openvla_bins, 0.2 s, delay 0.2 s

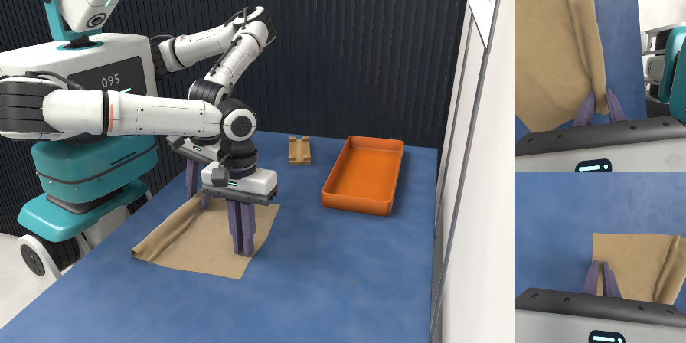R -26 146 821, 4 89 45, -91 -15 39, 11. L -134 63 975, -15 80 58, -87 -38 31, 27. Base. Camera 515, -5 -89 -45

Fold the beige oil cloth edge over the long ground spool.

128 128 128 128 128 128 21 123 128 131 126 120 125 33 128 128 128
